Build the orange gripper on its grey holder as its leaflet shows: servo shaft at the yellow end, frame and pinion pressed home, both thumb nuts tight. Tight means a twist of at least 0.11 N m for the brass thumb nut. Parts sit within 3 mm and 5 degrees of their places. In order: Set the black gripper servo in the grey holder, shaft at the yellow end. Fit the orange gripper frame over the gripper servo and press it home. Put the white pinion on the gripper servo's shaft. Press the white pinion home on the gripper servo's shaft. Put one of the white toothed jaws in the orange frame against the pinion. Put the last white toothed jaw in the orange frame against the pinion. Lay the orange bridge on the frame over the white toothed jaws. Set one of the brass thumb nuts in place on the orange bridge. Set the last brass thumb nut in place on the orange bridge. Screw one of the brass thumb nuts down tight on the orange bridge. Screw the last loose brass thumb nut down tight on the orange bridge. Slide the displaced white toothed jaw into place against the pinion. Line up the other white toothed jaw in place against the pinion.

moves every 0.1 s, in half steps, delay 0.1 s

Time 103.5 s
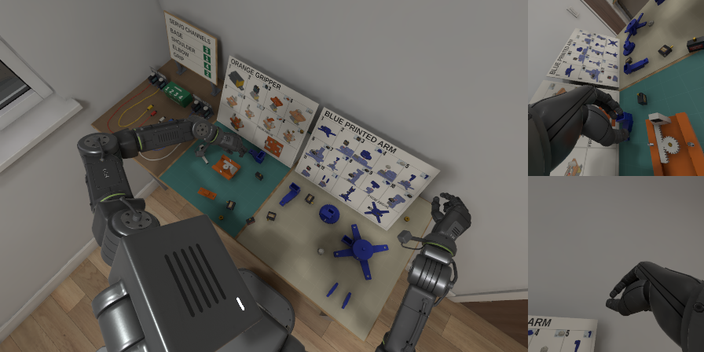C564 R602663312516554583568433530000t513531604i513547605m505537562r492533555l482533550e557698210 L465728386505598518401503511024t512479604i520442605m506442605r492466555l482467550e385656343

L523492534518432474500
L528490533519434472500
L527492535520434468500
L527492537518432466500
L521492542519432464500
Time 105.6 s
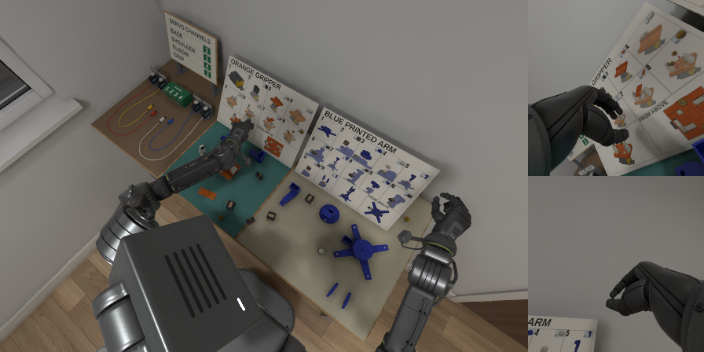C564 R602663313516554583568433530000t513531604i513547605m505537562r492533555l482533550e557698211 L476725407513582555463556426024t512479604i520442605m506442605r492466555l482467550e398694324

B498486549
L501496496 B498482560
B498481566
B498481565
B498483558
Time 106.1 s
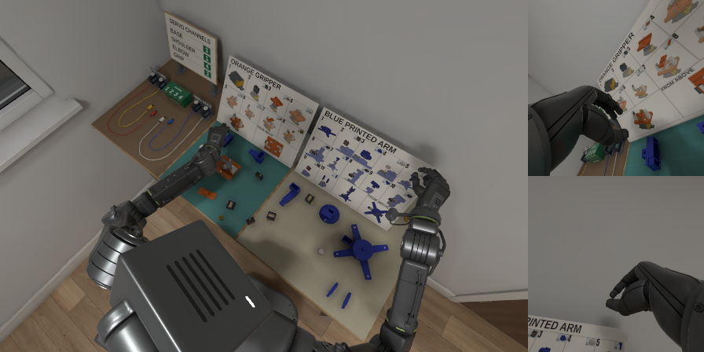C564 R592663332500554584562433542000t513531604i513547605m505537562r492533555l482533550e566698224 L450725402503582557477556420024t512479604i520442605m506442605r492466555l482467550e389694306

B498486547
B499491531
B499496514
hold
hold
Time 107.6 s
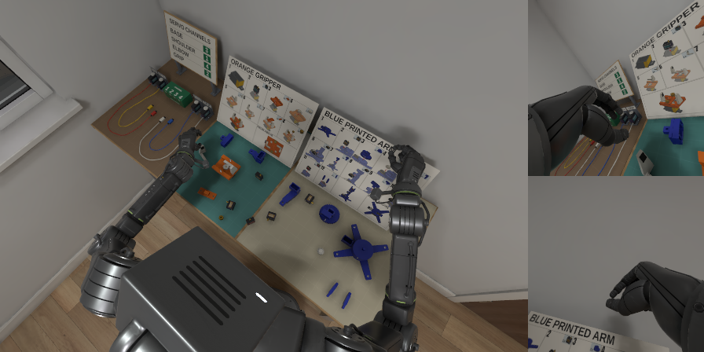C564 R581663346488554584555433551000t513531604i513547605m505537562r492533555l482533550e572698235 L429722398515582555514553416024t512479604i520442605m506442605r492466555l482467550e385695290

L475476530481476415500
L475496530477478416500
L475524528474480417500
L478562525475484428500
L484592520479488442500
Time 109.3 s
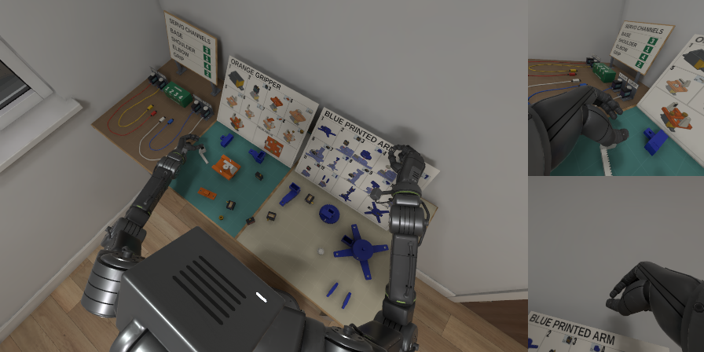C564 R581663346488554584555433551000t513531604i513547605m505537562r492533555l482533550e572698235 L424741407567558547558500418024t512479604i520442605m506442605r492466555l482467550e392696297

L501532502
L501546502
L499550502
L500544500
L501536498
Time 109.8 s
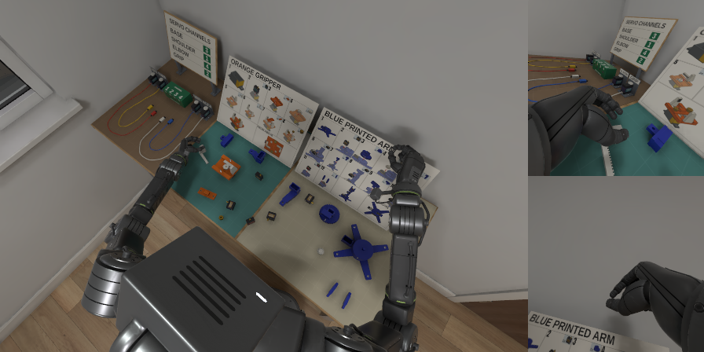C564 R581663346488554584555433551000t513531604i513547605m505537562r492533555l482533550e572698235 L424747408567557547558500418024t512479604i520442605m506442605r492466555l482467550e395695299

L501522498
hold
L499502498500500500500
hold
hold
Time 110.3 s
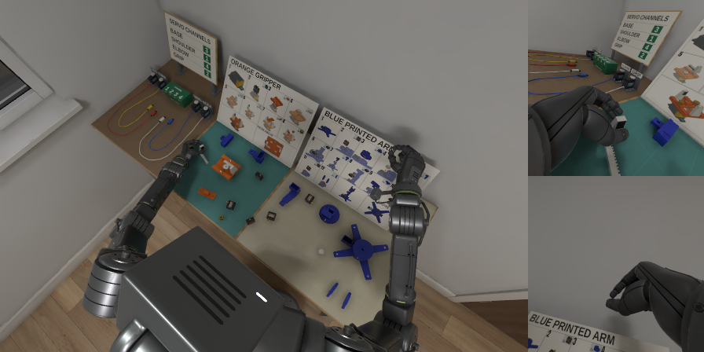C564 R581663346488554584555433551000t513531604i513547605m505537562r492533555l482533550e572698235 L424752408567557547558500418024t512479604i520442605m506442605r492466555l482467550e397695302

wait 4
L499498498
hold
hold
hold
Lt500495500i500505500m500505500
hold
Lt500495500i500505500m500505500
Lt500495500i500505500m500505500
Lt500496500i500505500m500505500
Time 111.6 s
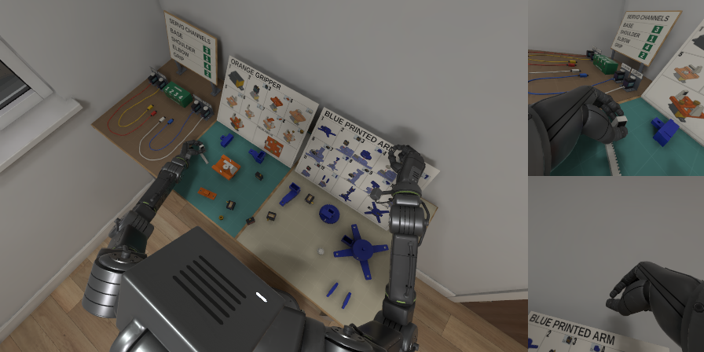C564 R581663346488554584555433551000t513531604i513547605m505537562r492533555l482533550e572698235 L424752408567557547557500418015t512475605i520447605m506447605r492466555l482467550e397695302

Lt500496500i500505500m500505500
Lt500495500i500506500m500506500
Lt500500499i499500500m500506500
Lt500495499i499502499m499502499
Lt501489496i498504498m499503497r500500498l500500498
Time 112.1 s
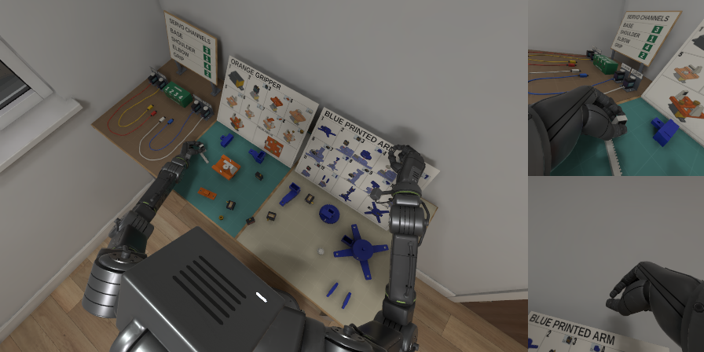C564 R581663346488554584555433551000t513531604i513547605m505537562r492533555l482533550e572698235 L424752408567557547558500418008t512472605i521452606m506453606r492466555l482467550e397695302

Lt501485495i499506497m499504496
Li499506498r500500497l501500498
Li499507498m500506497l501500498
Lr500500498
Lr500500498l500500498
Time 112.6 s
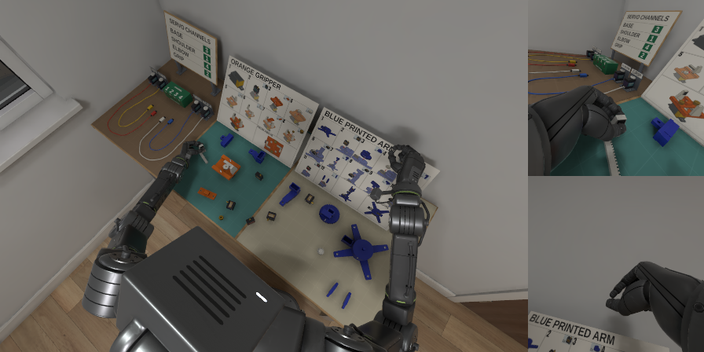C564 R581663346488554584555433551000t513531604i513547605m505537562r492533555l482533550e572698235 L424752408567557547557500418006t512470604i520452605m505452605r492466552l483467548e397695302

hold
Lr500500498l500500498
hold
Lt502488496r500500498l500500498
L501488498
L501468498
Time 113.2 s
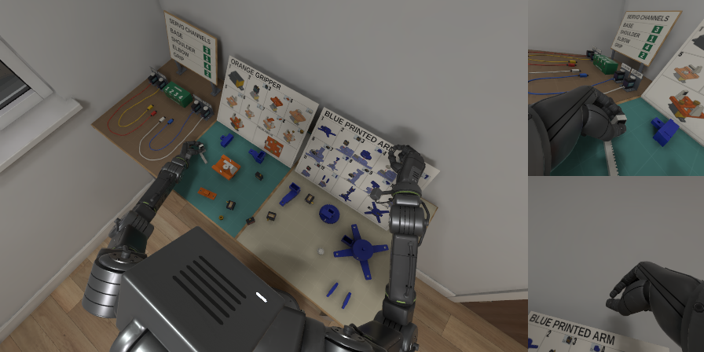C564 R581663346488554584555433551000t513531604i513547605m505537562r492533555l482533550e572698235 L424752408567557547557500418006t512470604i520452606m506452605r492466549l482467544e397695302

L501444498r499499499l500499499
L499422496
L502406492500500508500e469500472
L506396485498498520500e475504470
L512396479499496537500r500499499l500499500e488510471
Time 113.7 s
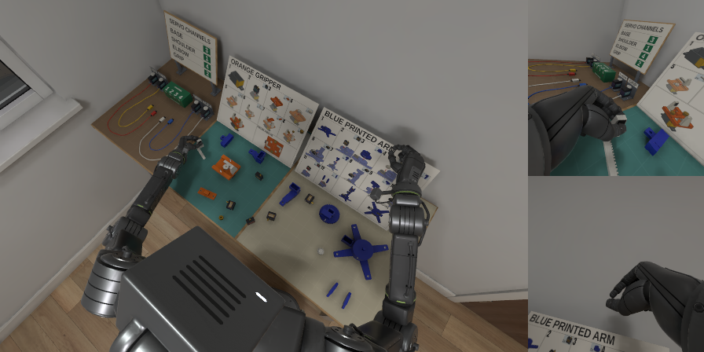C564 R581663346488554584555433551000t513531604i513547605m505537562r492533555l482533550e572698235 L424740407566559547558501418006t512470604i520452606m506452605r491466548l482466543e393696297

L520404468498494556500
L524412461498492570500
L527418456498490579500
L537430451502484559500
L554450443506476521500e545532480
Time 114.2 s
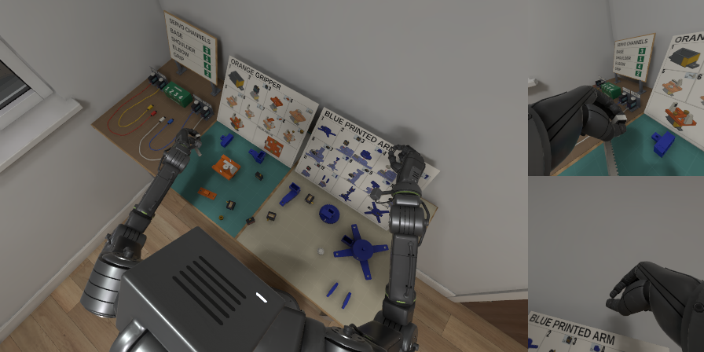C564 R581663346488554584555433551000t513531604i513547605m505537562r492533555l482533550e572698235 L427723401534581547556523421006t512470604i520452606m506452605r491465547l482465543e392698293

L563474441512470481500e559544461
L564496446515470448500e566548444
L561516455515472434500e569548437
L555532460513476427500
L543550469510482438500
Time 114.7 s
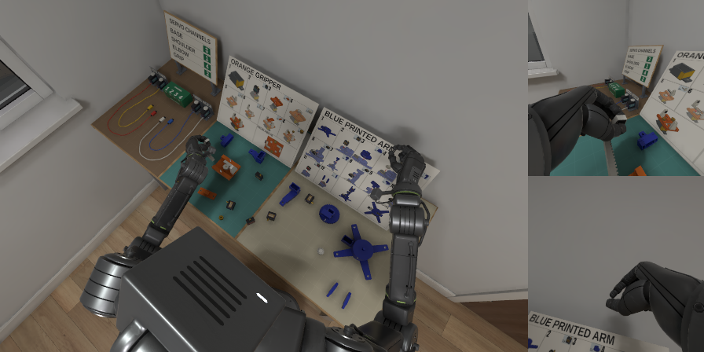C564 R581663346488554584555433551000t513531604i513547605m505537562r492533555l482533550e572698235 L439719391538570560574515434006t512470604i520452606m506452605r491465547l482465543e402706285

L527566479
L514570489504496480500
L504560495
L501540496
L499522496
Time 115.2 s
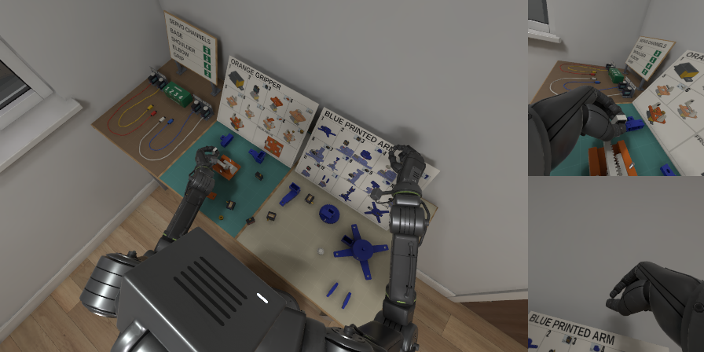C564 R581664346488554584555433551000t513531604i513547605m505537562r492533555l482533550e572698235 L444730389549558565579500439006t512470604i520452606m506452605r491465547l482465543e411710277

hold
L499502498
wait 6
L498500499
hold
hold
L498498499
hold
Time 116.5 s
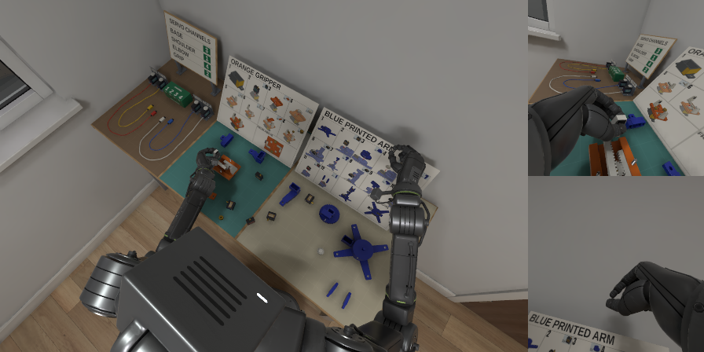C564 R581663346488554584555433551000t513531604i513547605m505537562r492533555l482533550e572698235 L444733389549558565579500439006t512470604i520452606m506452605r491465547l482465543e412711276

hold
L500504494501496498500i498508497m499506498r500499500
L501508490504492495500e512504489
L500514487506492493500e513504485
L500518487506492493500e508504488
L499518489506494493500e502502492
L500516494e494500498
